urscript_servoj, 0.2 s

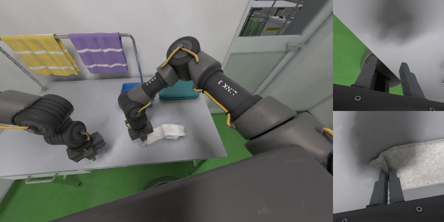R joints 96 -10 -119 100 -59 1 8, 407 35 814, 0 1 -100, 18 -98 -1, 5. L joints 109 30 -126 141 -61 -9 39, 350 233 885, 0 1 -100, 43 -90 -1, 42. Torso joints 709. Base. Head -15 52. Camera 122 -19 1398, 59 -16 -79, -26 -97 0
servoj([1.6798, -0.1772, -2.0844, 1.7423, -1.0212, 0.0134, 0.1399]) # right
rq_move(242) # right
servoj([1.9006, 0.5226, -2.2003, 2.4675, -1.0635, -0.1567, 0.6890]) # left
rq_move(158) # left
set_torso([0.709])
set_base([0.000, 0.000, 0.0000])
set_head([-0.2613, 0.9079])

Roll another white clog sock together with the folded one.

servoj([1.6752, -0.1761, -2.0905, 1.7398, -1.0213, 0.0116, 0.1368]) # right
rq_move(240) # right
servoj([1.9010, 0.5233, -2.2001, 2.4660, -1.0634, -0.1549, 0.6871]) # left
set_base([0.000, 0.000, 0.0003])
